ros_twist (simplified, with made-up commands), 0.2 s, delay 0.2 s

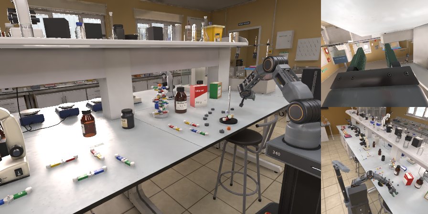R -287 -518 1019, -83 -23 -50, 26 -96 0, 50. Base. Camera 1088 372 1369, -49 -83 -26, -86 52 -5

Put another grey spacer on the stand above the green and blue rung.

twist: {linear: {x: 0.000, y: 0.000, z: 0.000}, angular: {x: 0.00, y: 0.00, z: 0.00}}
gripper: {position: 0.050}
cmd_vel: {linear: {x: -0.034, y: -0.001}, angular: {z: 0.23}}
